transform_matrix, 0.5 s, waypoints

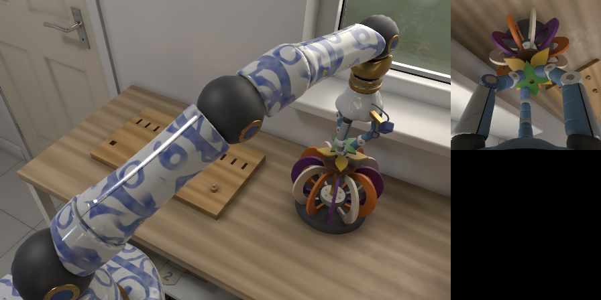R 618 -261 212, 0 0 -100, -31 95 0, 22, tips 0 -10 145, 21 11 146, -21 11 146. Base. Camera -85 -388 816, 62 39 -68, 52 -86 -2
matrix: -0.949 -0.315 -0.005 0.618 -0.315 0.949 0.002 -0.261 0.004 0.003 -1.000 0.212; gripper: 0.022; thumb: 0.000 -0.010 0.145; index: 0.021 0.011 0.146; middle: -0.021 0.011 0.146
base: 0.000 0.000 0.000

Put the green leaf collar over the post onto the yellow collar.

matrix: -0.949 -0.315 -0.003 0.618 -0.315 0.949 0.018 -0.261 -0.002 0.018 -1.000 0.207; gripper: 0.008; thumb: 0.000 -0.003 0.142; index: 0.009 0.006 0.141; middle: -0.008 0.004 0.141
